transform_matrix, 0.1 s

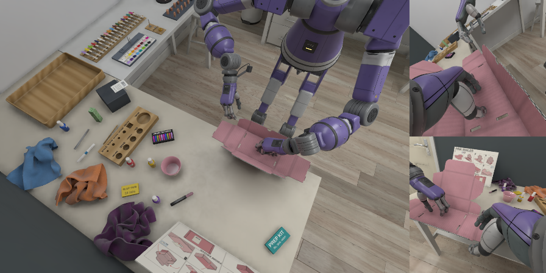R 385 -163 860, 0 44 -90, 100 0 0, 46, tips 15 17 124, 23 78 125, 6 78 125, -10 40 65. L 468 43 797, 0 0 -100, -8 100 0, 41, tips 15 -20 123, 24 -77 125, 6 -76 124, -9 -40 61. Base. Camera 958 24 1700, -41 -26 -88, -51 86 -2
right matrix: 0.000 1.000 0.003 0.385 0.899 -0.001 0.438 -0.163 0.438 0.002 -0.899 0.860; gripper: 0.046; thumb: 0.015 0.017 0.124; index: 0.023 0.078 0.125; middle: 0.006 0.078 0.125; ring: -0.010 0.040 0.065
left matrix: -0.997 -0.083 0.001 0.468 -0.083 0.997 -0.001 0.043 -0.001 -0.001 -1.000 0.797; gripper: 0.041; thumb: 0.015 -0.020 0.123; index: 0.024 -0.077 0.125; middle: 0.006 -0.076 0.124; ring: -0.009 -0.040 0.061
base: 0.000 0.000 0.000

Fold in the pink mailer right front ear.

right matrix: -0.003 1.000 0.003 0.391 0.899 0.001 0.437 -0.153 0.437 0.004 -0.899 0.841; gripper: 0.044; thumb: 0.015 0.018 0.125; index: 0.023 0.076 0.125; middle: 0.006 0.077 0.126; ring: -0.010 0.040 0.066
left matrix: -0.997 -0.082 -0.002 0.467 -0.082 0.997 0.004 0.044 0.001 0.004 -1.000 0.789; gripper: 0.046; thumb: 0.015 -0.018 0.124; index: 0.024 -0.078 0.125; middle: 0.006 -0.078 0.125; ring: -0.009 -0.041 0.059
